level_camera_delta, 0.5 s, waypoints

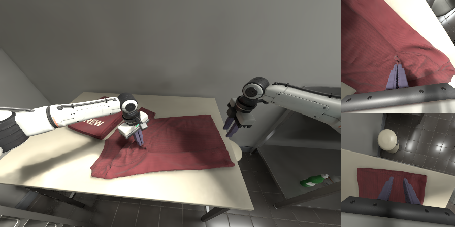R 287 451 366, 0 100 9, 0 9 -100, 36. L -159 511 340, 0 100 0, -60 0 -80, 3. Base. Head 0 42. Camera 560, 0 67 74, 100 0 0

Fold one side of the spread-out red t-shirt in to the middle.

R500500500 L500518510500487500497
